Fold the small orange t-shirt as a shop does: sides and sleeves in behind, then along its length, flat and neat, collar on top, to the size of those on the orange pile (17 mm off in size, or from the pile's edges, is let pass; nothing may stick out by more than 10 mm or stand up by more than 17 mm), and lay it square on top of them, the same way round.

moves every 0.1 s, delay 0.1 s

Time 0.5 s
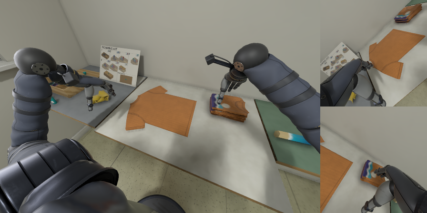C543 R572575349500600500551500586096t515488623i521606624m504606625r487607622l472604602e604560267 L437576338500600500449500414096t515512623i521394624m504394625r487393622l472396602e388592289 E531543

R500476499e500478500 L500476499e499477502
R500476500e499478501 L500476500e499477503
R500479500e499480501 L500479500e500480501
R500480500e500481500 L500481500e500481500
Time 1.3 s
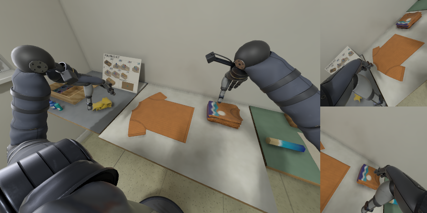C543 R572573348500600500551500586096t515488623i521606624m504606625r487607622l472604602e604559268 L437574338500600500449500414096t515512623i521394624m504394625r487393622l472396602e388591290 E531543

R500479500e500479500 L501480500e500480500
R500480500e500480500 L500480500e500480500
R501481500e500481500 L500480500e500481500
R500482500e500481500 L500482499e500482498
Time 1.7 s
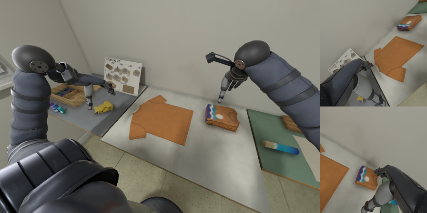C543 R572573348500600500551500586096t515488623i521606624m504606625r487607622l472604602e604559268 L437574338500600500449500414096t515512623i521394624m504394625r487393622l472396602e388591290 E531543

R500486500e501483499 L500487499e501486496
R500493499e501490499 L500493500e501492497
hold
hold
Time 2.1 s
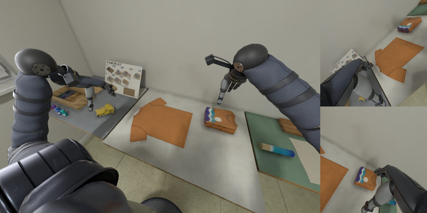C543 R572575348500600500551500586096t515488623i521606624m504606625r487607622l472604602e604559268 L437576338500600500449500414096t515512623i521394624m504394625r487393622l472396602e388592289 E531543

hold
hold
R500499500
B500500504
B501500513
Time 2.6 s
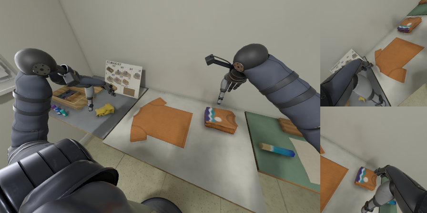C543 R572575348500600500551500586096t515488623i521606624m504606625r487607622l472604602e604559268 L437576338500600500449500414096t515512623i521394624m504394625r487393622l472396602e388592289 E531543

B502500526
L498500500 B503500539
R498500501 B504500551
B505500560
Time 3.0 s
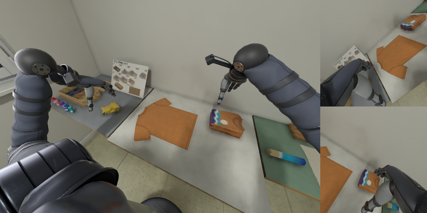C543 R572575349500600500551500586096t515488623i521606624m504606625r487607622l472604602e603559270 L437576338500600500449500414096t515512623i521394624m504394625r487393622l472396602e386592286 E531543

R498499500 B506500566
R499499500 L499500499 B506500571
B506500574
B506500575
